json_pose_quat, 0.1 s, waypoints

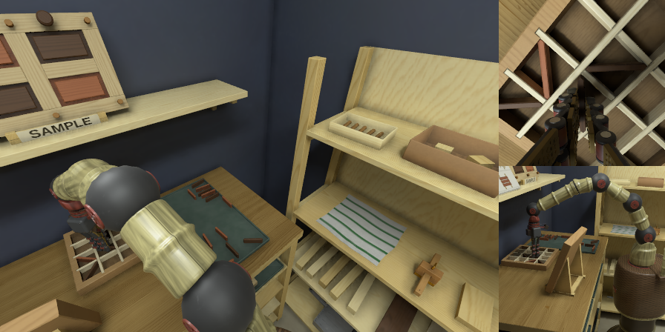R 717 -76 57, 0 0 -100, 41 -91 0, 7. Base. Camera 22 114 771, 38 -71 -59, -88 -48 1
{"arm": {"position": [0.717, -0.076, 0.057], "rotation": [0.002, -0.978, -0.209, -0.001], "gripper": 0.007}, "base": [0.000, 0.000, 0.000]}

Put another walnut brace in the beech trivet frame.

{"arm": {"position": [0.716, -0.076, 0.051], "rotation": [0.001, -0.978, -0.209, -0.001], "gripper": 0.000}, "base": [0.000, 0.000, 0.001]}
